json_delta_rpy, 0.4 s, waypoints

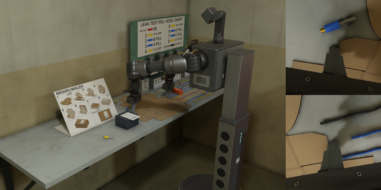R 586 -195 813, 11 -1 -99, 1 -100 1, 0. L 586 221 813, 11 0 -99, 1 -100 0, 0. Base. Camera -912 1780 1721, 63 -70 -34, -74 -67 1

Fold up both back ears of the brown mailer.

{"right": {"position": {"x": -0.5, "y": 7.2, "z": 10.2}, "rotation": {"roll": 1.7, "pitch": -0.6, "yaw": -0.2}}, "left": {"position": {"x": 0.1, "y": -6.7, "z": 10.7}, "rotation": {"roll": -1.2, "pitch": -0.7, "yaw": -0.4}}, "base": {"forward": 0.2, "left": 0.0, "turn_left": 0.0}}
